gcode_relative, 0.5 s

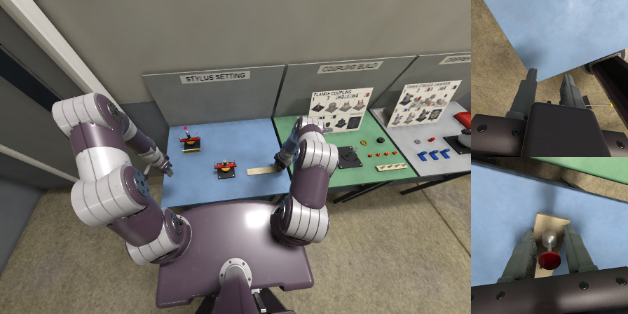R 428 -332 887, -1 0 -100, -91 -42 1, 38. L 373 296 1081, 1 0 -100, -56 -83 -1, 34. Base. Camera 10 -7 1794, 50 -5 -86, -11 -99 0

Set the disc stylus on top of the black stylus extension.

T1 G91 G1 X0.6 Y-0.5 Z11.5 A0.0 B0.0 C0.0 S0.3
